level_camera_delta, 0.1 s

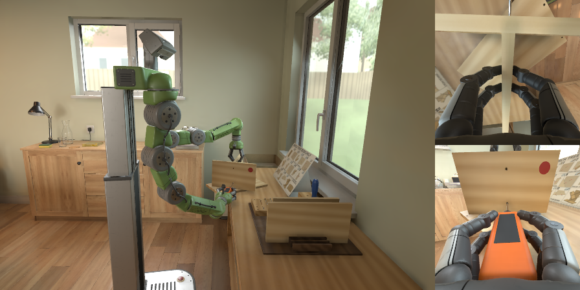R 73 580 1421, 27 0 96, 96 0 -27, 31, tips 19 -23 144, 18 24 145, -18 26 145, -18 -24 145. L 134 455 1642, 3 100 2, -96 2 26, 7, tips 18 11 145, 18 -12 145, -18 -13 145, -18 11 145. Base. Camera 1362, 0 20 98, 100 -1 0

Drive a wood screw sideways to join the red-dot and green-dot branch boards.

R507495514500499501485t499535481i503450469m500449469r500550469 L496526491498501503493t500466477i500547463m500547463r500453462 B500500500
